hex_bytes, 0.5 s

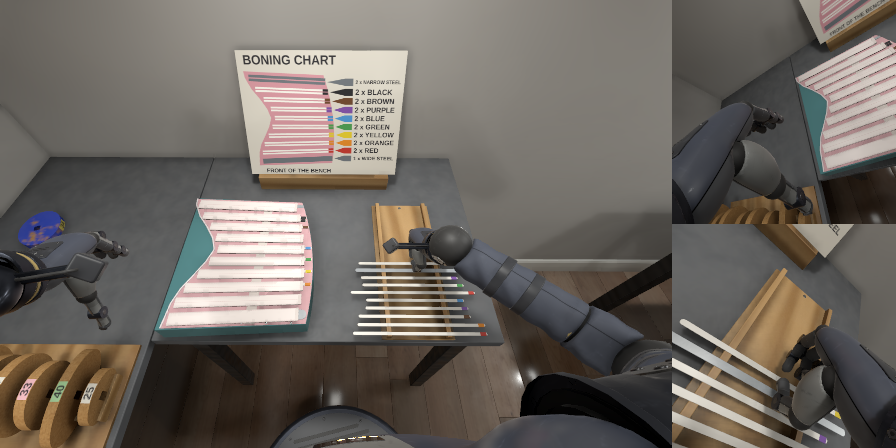R 190 679 389, 0 99 -10, 1 10 99, 1, tips 17 35 106, 18 59 108, 6 43 74, -10 40 66, -21 40 59. L -338 434 211, 0 100 0, 22 0 -98, 96, tips 15 12 123, 21 -106 124, 4 -106 125, -13 -107 122, -28 -104 102. Base. Head -13 53. Camera 1468, 0 80 60, 100 0 0

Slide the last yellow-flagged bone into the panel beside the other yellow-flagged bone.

80F84789D6C08047FEFC1800800800800800800800800800800800800800800800800800800800800800000800800800800800800800800800800800800800800800800800800800800
